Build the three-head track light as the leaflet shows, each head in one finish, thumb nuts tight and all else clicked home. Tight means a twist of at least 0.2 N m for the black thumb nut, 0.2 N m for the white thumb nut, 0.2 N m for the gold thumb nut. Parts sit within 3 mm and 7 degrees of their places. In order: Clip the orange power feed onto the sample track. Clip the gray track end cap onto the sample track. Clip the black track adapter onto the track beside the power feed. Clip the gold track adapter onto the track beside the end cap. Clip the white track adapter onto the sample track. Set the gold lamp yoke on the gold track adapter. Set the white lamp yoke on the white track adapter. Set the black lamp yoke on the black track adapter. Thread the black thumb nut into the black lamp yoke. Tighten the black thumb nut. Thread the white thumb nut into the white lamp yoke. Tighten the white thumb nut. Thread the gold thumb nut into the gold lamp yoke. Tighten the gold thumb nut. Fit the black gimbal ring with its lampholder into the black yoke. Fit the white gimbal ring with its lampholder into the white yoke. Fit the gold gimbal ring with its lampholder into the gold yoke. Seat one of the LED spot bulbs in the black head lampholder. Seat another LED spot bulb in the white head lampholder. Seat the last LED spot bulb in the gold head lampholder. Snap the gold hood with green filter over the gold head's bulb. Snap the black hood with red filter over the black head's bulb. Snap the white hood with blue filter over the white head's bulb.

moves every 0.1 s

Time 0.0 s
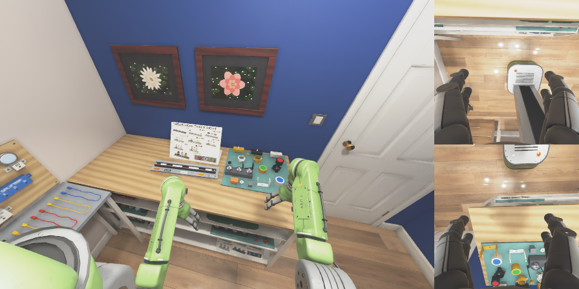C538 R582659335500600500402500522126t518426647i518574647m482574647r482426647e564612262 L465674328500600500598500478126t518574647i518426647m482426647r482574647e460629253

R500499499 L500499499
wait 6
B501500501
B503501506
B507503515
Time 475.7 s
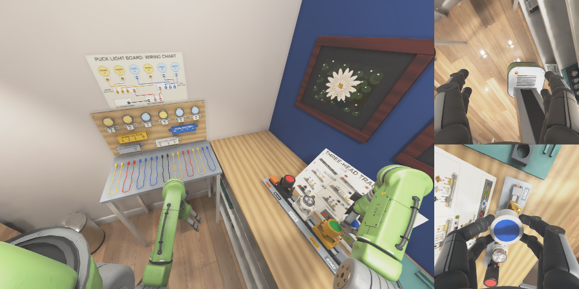C538 R633644315500600499422500437039t520473645i518528646m482527646r482473646e585608261 L465678329500600500597500478126t518574647i518426647m482426647r482574647e460641256

R474499547i502453475m502454475r502545476
R474500546i502453475m502454475r502545476
R474501544501499500500i502453475m502454475r502545476
R477505538i502453475m502454475r502545476
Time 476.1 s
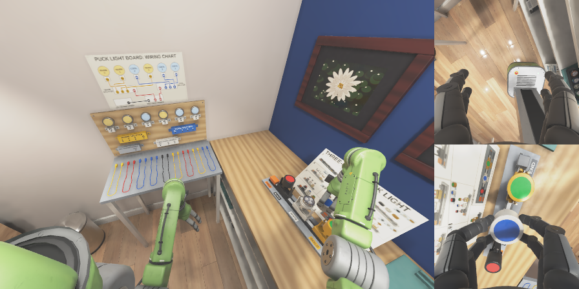C538 R622644335500600499423499437039t519473646i518528646m482527646r482473646e584608274 L465678328500600500597500478126t518574647i518426647m482426647r482574647e460641255

R482508530i502453475m502454475r502545476
R488511520i502453475m502454475r502545476
R492511511i502453475m502454475r502545476
R496508504i502453475m502454475r502545476
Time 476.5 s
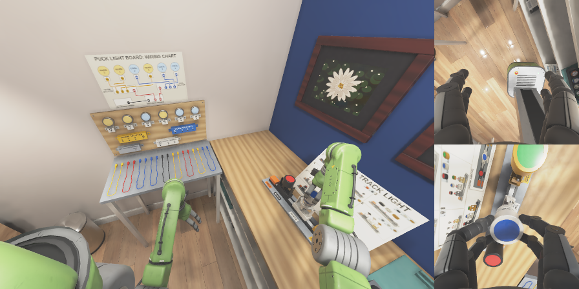C538 R616649344500600499423500436039t519473646i518528646m482527646r482473646e583611280 L465678328500600500597500478126t518574647i518426647m482426647r482574647e460641255

Ri502453475m502454475r502545476
Ri502453475m502454475r502545476
R500499498501500500500i502453475m502454475r502545476
Ri502453475m502454475r502545476
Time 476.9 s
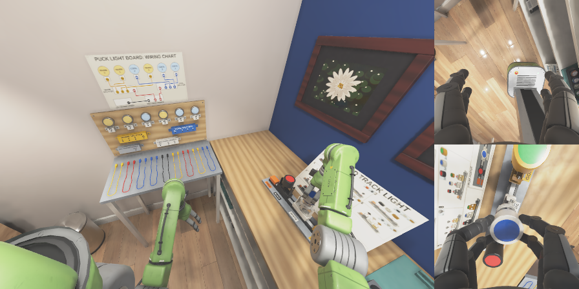C538 R616650345500600500423500436039t519473646i518528646m482527646r482473646e583612280 L465678328500600500597500478126t518574647i518426647m482426647r482574647e460641255

Ri502453475m502454475r502545476
Ri502453475m502454475r502545476e498476496
Ri502453475m502454475r502545476e498476496
Ri502453475m502454475r502545476
R500499498i502453475m502454475r502545476
Ri502453475m502454475r502545476
Ri502453475m502454475r502545476
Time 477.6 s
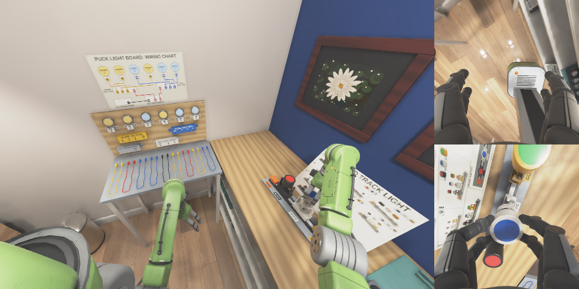C538 R616650345500600500423500436039t519473646i518528646m482527646r482473646e583612280 L465678328500600500597500478126t518574647i518426647m482426647r482574647e460641255

Ri502453475m502454475r502545476
Ri502453475m502454475r502545476
R499500499i502453475m502454475r502545476
R499502498499500500500i502453475m502454475r502545476
R500504498i502453475m502454475r502545476
R500504499i502453475m502454475r502545476
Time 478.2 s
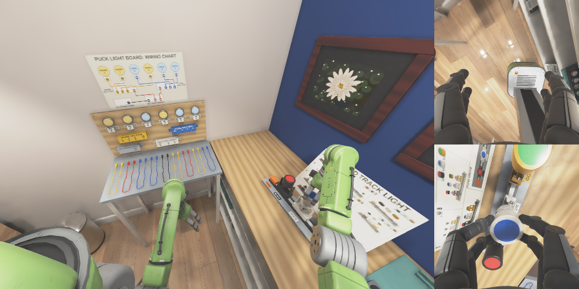C538 R616651345500600499423500436039t519473646i518528646m482527646r482473646e583613280 L465678328500600500597500478126t518574647i518426647m482426647r482574647e460641255

R499505499i502454475m502454475r502545476
R499506499i502454475m502454475r502545476
R499505499i502453475m502454475r502545476
R499502499i502453475m502454475r502545476
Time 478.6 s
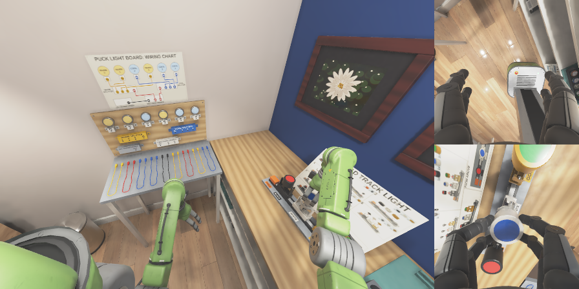C538 R616654345500600499423500436039t519473646i518528646m482527646r482473646e583615280 L465678328500600500597500478126t518574647i518426647m482426647r482574647e460641255

Ri502454475m502454475r502545476
Ri502454475m502454475r502545476
Ri502454475m502454475r502545476
R500502499i502454475m502454475r502545476
R500507499i502454475m502454475r502545476
R500510499i503454475m503454475r503545475
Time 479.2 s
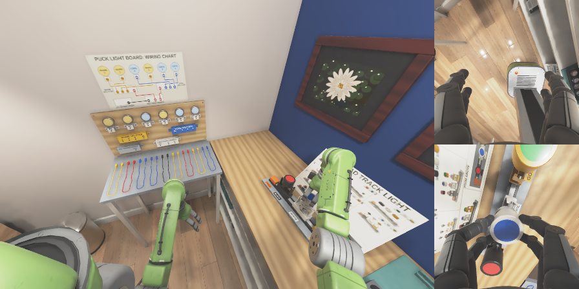C538 R616655345500600499423499436039t519473646i518528646m482527646r482473646e583616280 L465678328500600500597500478126t518574647i518426647m482426647r482574647e460641255

R499511499i503454475m503454475r503545475
R499511499i503453475m503454475r503545476
R499511499i503453475m503454475r503545476
R499512498i503453475m503454475r503545476
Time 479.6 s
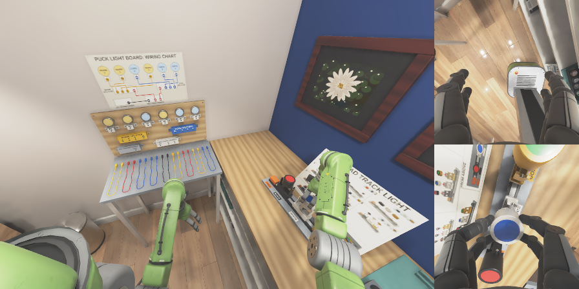C538 R617659345500600500423500436039t519473645i518528646m482528646r482473645e583618279 L466678328500600500597500478126t518574647i518426647m482426647r482574647e460641256

R499517498i503453475m503454475r503545476
R500519498
hold
R500514499
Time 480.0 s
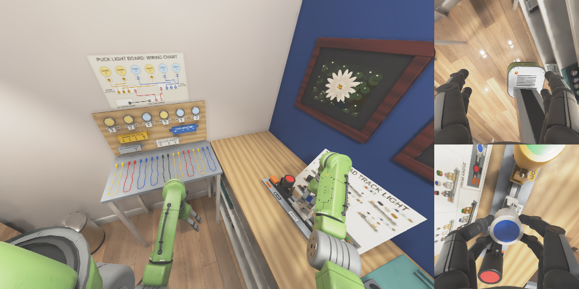C538 R618660346501600501423501436039t519473645i518528645m482527645r482473645e584619281 L466678329500600500597500478126t518574647i518426647m482426647r482574647e461641257

R500507499
R500501499
R499498499
R499496498
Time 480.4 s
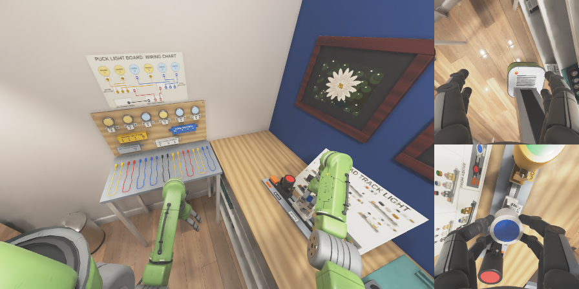C538 R616659345500600499423500436039t519473646i518528646m482527645r482473645e582618279 L466678329500600500597500478126t518574647i518426647m482426647r482574647e460641256

hold
hold
R499498499t500526490i500463484m500464484r500536484
R499499499t500509498i500486497m500487497r500513497
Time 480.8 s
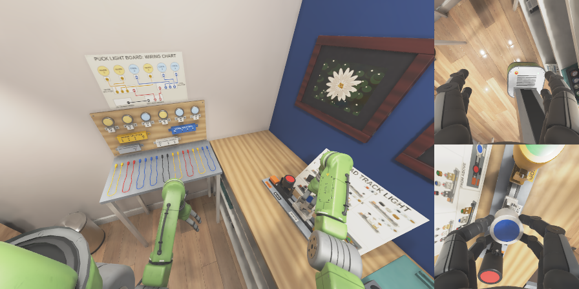C538 R616659344500600500423500436039t519473646i518528646m482527646r482473645e582618279 L465678328500600500597500478126t518574647i518426647m482426647r482574647e460641255

Rt500499500i500500501m500500501r500500501e499495499
Rt499499500i500501500m500501500r500499500
Rt499499500m500501500r500499500
R499499499t500499499i500501499m500501499r500499499
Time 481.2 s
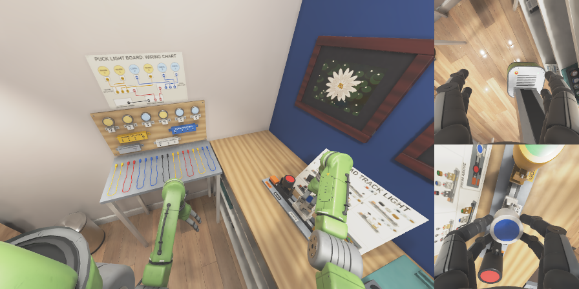C538 R616659345500600500423500436044t519470646i518531647m482530646r482470646e582618279 L466678328500600500597500478126t518574647i518426647m482426647r482574647e460641255

R499490498t500495500i500505500m500505500r500495500
R499479497t500487500i500512500m500513500r500488500
R497472494t499487500i500512500r500487500
R494471489t499493500i500508500m500508500r500492500
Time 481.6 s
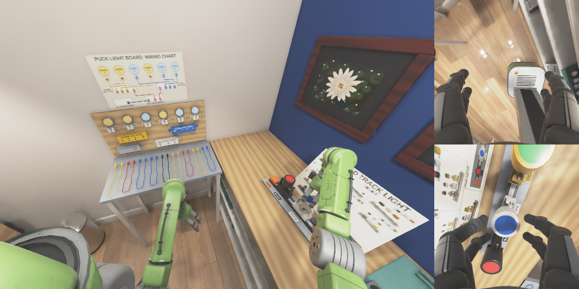C538 R616652344500600500423500437066t519458646i518540647m482540646r482460646e582614279 L465678328500600500597500478126t518574647i518426647m482426647r482574647e460641255

R489473480i500503500
R485477471
R484483469
R485487471
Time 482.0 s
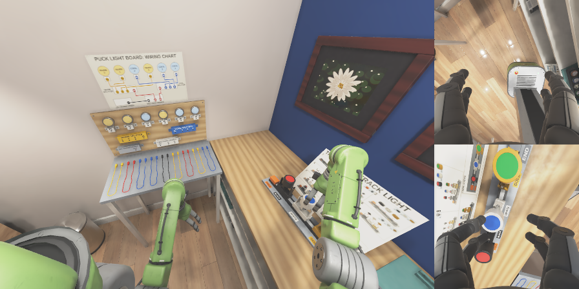C538 R611642334501600501423501437070t518457646i518543646m482543646r482457646e577608270 L465678328500600500597500478126t518574647i518426647m482426647r482574647e460641255

R488491477
R492494484
R496497492
Re498494497
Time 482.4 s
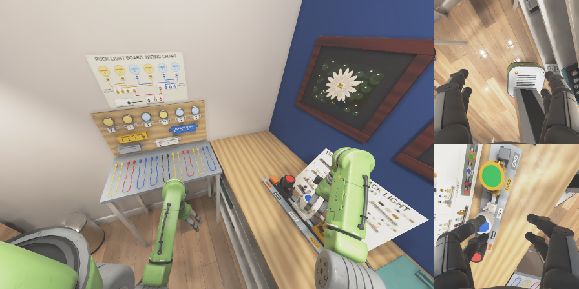C538 R607640327500600500423500436070t518457646i518543646m482543646r482457646e574605264 L466678329500600500597500478126t518574647i518426647m482426647r482574647e460641256

hold
hold
hold
R499499498
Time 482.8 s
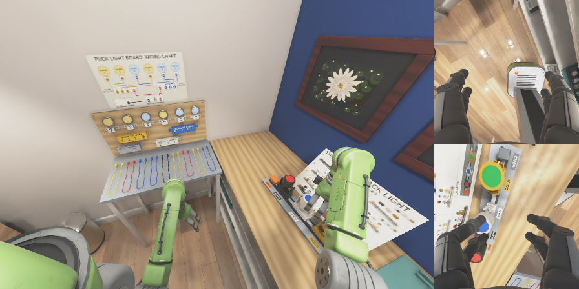C538 R607640327500600500423500436070t518457646i518543646m482543646r482457646e574604263 L466678328500600500597500478126t518574647i518426647m482426647r482574647e460641255

hold
hold
hold
hold
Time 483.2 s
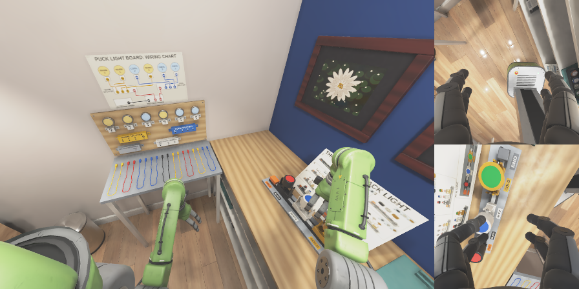C538 R607640327500600499423500436070t518457646i518543646m482543646r482457646e574604263 L466678328500600500597500478126t518574647i518426647m482426647r482574647e460641256

hold
